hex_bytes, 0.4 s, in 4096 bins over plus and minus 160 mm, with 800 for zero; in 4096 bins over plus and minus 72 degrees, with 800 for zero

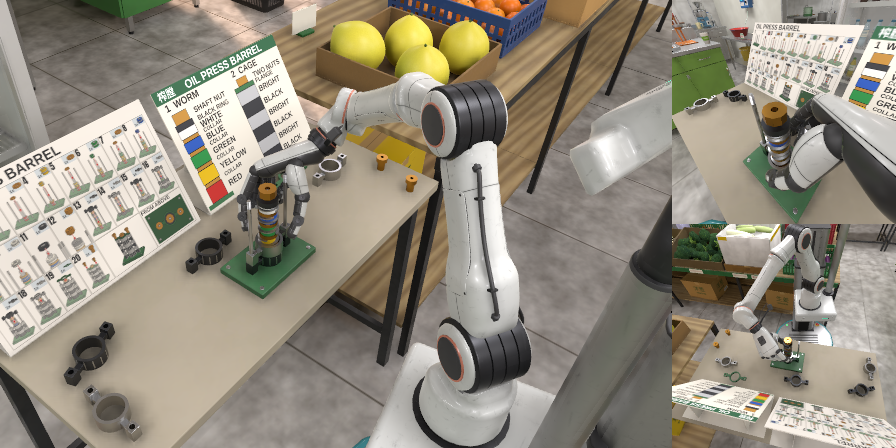R -91 856 930, -11 80 -58, -98 1 19, 50, tips 21 16 176, 22 112 178, 9 62 105, -14 58 92, -30 56 82. Base. Camera 959, 4 67 74, 100 -6 0

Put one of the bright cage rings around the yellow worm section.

AC77F2446800800800AA08018207FF8008008008008008008008008007F97FF822800800800
